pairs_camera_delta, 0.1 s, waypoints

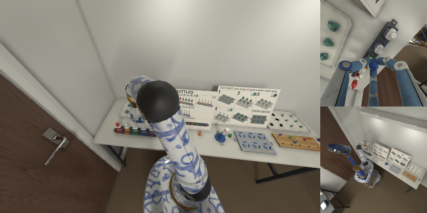R -136 93 714, -1 69 72, -3 72 -69, 17, tips 0 -16 146, 14 9 146, -15 8 146. Base. Camera 1507, 0 -69 -73

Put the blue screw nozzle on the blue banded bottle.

position x=+8 y=+5 z=-4 rotation rx=+0.0 ry=-6.8 rz=-7.3 grip=-14 thumb thumb_x=+0 thumb_y=+6 thumb_z=-3 index index_x=-7 index_y=-4 index_z=-3 middle middle_x=+7 middle_y=-4 middle_z=-3 | base forward=+0 left=+0 turn_left=+0.0
